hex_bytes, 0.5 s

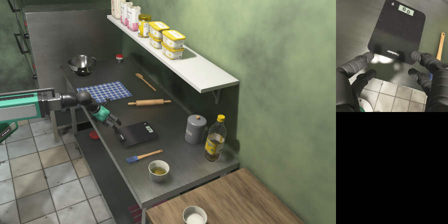R -215 921 1194, 49 82 30, 74 -21 -64, 61, tips 18 -39 147, 18 39 146, -18 39 146, -18 -39 146. Camera 1039, 5 56 83, 100 -9 0

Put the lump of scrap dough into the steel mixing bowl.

AFD2E58548E28D8D74832800800800800800800800800800800800800
